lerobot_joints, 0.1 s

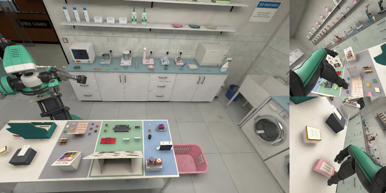R joints 48 53 -21 60 80 -71 -71, 587 -493 941, 20 -19 -96, 64 76 -2, 56, tips 15 -12 123, 21 57 125, 4 60 126, -10 40 66, -22 39 60. L joints 75 53 -30 124 57 -91 40, 491 188 1271, 42 -7 -91, -89 16 -42, 96, tips 15 12 123, 23 -106 124, 6 -106 125, -10 -40 66, -21 -39 60. Torso joints 290. Base. Camera 1562 389 2032, -59 43 -69, 55 83 5
{"right_j1.pos": 48.1, "right_j2.pos": 53.5, "right_j3.pos": -20.7, "right_j4.pos": 60.1, "right_j5.pos": 79.5, "right_j6.pos": -70.6, "right_j7.pos": -70.6, "right_grip.pos": 58, "right_thumb_x.pos": 15.1, "right_thumb_y.pos": -12.1, "right_thumb_z.pos": 123.0, "right_index_x.pos": 21.0, "right_index_y.pos": 57.3, "right_index_z.pos": 125.3, "right_middle_x.pos": 4.0, "right_middle_y.pos": 59.5, "right_middle_z.pos": 125.6, "right_ring_x.pos": -9.9, "right_ring_y.pos": 39.8, "right_ring_z.pos": 66.3, "right_little_x.pos": -21.6, "right_little_y.pos": 39.4, "right_little_z.pos": 59.8, "left_j1.pos": 75.3, "left_j2.pos": 53.2, "left_j3.pos": -29.7, "left_j4.pos": 123.8, "left_j5.pos": 56.6, "left_j6.pos": -90.7, "left_j7.pos": 39.9, "left_grip.pos": 100, "left_thumb_x.pos": 15.2, "left_thumb_y.pos": 12.3, "left_thumb_z.pos": 123.0, "left_index_x.pos": 23.2, "left_index_y.pos": -105.6, "left_index_z.pos": 124.3, "left_middle_x.pos": 6.2, "left_middle_y.pos": -106.2, "left_middle_z.pos": 125.3, "left_ring_x.pos": -10.1, "left_ring_y.pos": -40.1, "left_ring_z.pos": 66.0, "left_little_x.pos": -21.4, "left_little_y.pos": -38.9, "left_little_z.pos": 60.2, "t1.pos": 289.8, "forward.pos": 0.0, "left.pos": 0.0, "turn_left.pos": 0.0}

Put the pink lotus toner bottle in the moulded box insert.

{"right_j1.pos": 48.2, "right_j2.pos": 51.5, "right_j3.pos": -20.7, "right_j4.pos": 56.1, "right_j5.pos": 80.6, "right_j6.pos": -70.0, "right_j7.pos": -77.7, "right_grip.pos": 58, "right_thumb_x.pos": 14.9, "right_thumb_y.pos": -12.0, "right_thumb_z.pos": 123.1, "right_index_x.pos": 20.9, "right_index_y.pos": 57.1, "right_index_z.pos": 125.2, "right_middle_x.pos": 4.4, "right_middle_y.pos": 59.4, "right_middle_z.pos": 125.3, "right_ring_x.pos": -10.2, "right_ring_y.pos": 40.1, "right_ring_z.pos": 65.8, "right_little_x.pos": -21.4, "right_little_y.pos": 39.4, "right_little_z.pos": 59.8, "left_j1.pos": 75.2, "left_j2.pos": 53.3, "left_j3.pos": -29.6, "left_j4.pos": 123.9, "left_j5.pos": 56.7, "left_j6.pos": -90.7, "left_j7.pos": 39.9, "left_grip.pos": 100, "left_thumb_x.pos": 15.1, "left_thumb_y.pos": 12.0, "left_thumb_z.pos": 123.1, "left_index_x.pos": 23.1, "left_index_y.pos": -105.7, "left_index_z.pos": 124.2, "left_middle_x.pos": 6.2, "left_middle_y.pos": -106.2, "left_middle_z.pos": 125.3, "left_ring_x.pos": -9.5, "left_ring_y.pos": -40.2, "left_ring_z.pos": 66.0, "left_little_x.pos": -21.2, "left_little_y.pos": -38.8, "left_little_z.pos": 60.0, "t1.pos": 289.8, "forward.pos": 0.2, "left.pos": -0.3, "turn_left.pos": 0.0}
